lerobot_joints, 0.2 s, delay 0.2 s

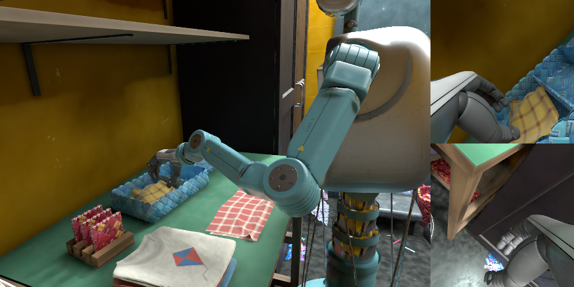R joints 0 93 -74 126 -14 -34 102, 141 -401 733, -34 0 -94, 94 0 -34, 42, tips 15 18 124, 21 75 126, 4 75 125. L joints 25 44 -28 108 16 -46 36, 570 267 890, 40 -5 -92, -91 13 -40, 38, tips 15 -20 125, 21 -72 126, 4 -73 125. Torso joints 310. Base. Camera 83 973 1258, 38 -88 -30, -92 -38 -5
{"right_j1.pos": 0.3, "right_j2.pos": 93.3, "right_j3.pos": -73.9, "right_j4.pos": 126.3, "right_j5.pos": -13.8, "right_j6.pos": -34.2, "right_j7.pos": 102.3, "right_grip.pos": 44, "right_thumb_x.pos": 15.1, "right_thumb_y.pos": 18.3, "right_thumb_z.pos": 124.5, "right_index_x.pos": 21.0, "right_index_y.pos": 75.1, "right_index_z.pos": 125.7, "right_middle_x.pos": 3.9, "right_middle_y.pos": 75.1, "right_middle_z.pos": 125.4, "left_j1.pos": 24.6, "left_j2.pos": 44.1, "left_j3.pos": -28.5, "left_j4.pos": 108.0, "left_j5.pos": 16.2, "left_j6.pos": -45.6, "left_j7.pos": 35.6, "left_grip.pos": 40, "left_thumb_x.pos": 15.3, "left_thumb_y.pos": -19.5, "left_thumb_z.pos": 124.6, "left_index_x.pos": 20.9, "left_index_y.pos": -72.2, "left_index_z.pos": 125.8, "left_middle_x.pos": 3.8, "left_middle_y.pos": -72.8, "left_middle_z.pos": 125.4, "t1.pos": 309.7, "forward.pos": 0.0, "left.pos": 0.0, "turn_left.pos": 0.0}

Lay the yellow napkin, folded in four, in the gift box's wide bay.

{"right_j1.pos": 0.3, "right_j2.pos": 93.4, "right_j3.pos": -73.9, "right_j4.pos": 126.4, "right_j5.pos": -13.9, "right_j6.pos": -34.2, "right_j7.pos": 102.4, "right_grip.pos": 44, "right_thumb_x.pos": 15.1, "right_thumb_y.pos": 18.3, "right_thumb_z.pos": 124.7, "right_index_x.pos": 20.9, "right_index_y.pos": 75.0, "right_index_z.pos": 126.1, "right_middle_x.pos": 3.8, "right_middle_y.pos": 74.9, "right_middle_z.pos": 125.0, "left_j1.pos": 46.0, "left_j2.pos": 40.3, "left_j3.pos": -36.2, "left_j4.pos": 92.7, "left_j5.pos": 36.4, "left_j6.pos": -62.9, "left_j7.pos": 23.5, "left_grip.pos": 44, "left_thumb_x.pos": 15.3, "left_thumb_y.pos": -18.5, "left_thumb_z.pos": 124.6, "left_index_x.pos": 20.6, "left_index_y.pos": -75.0, "left_index_z.pos": 125.6, "left_middle_x.pos": 3.8, "left_middle_y.pos": -75.2, "left_middle_z.pos": 125.4, "t1.pos": 309.7, "forward.pos": -0.1, "left.pos": 0.0, "turn_left.pos": 0.0}
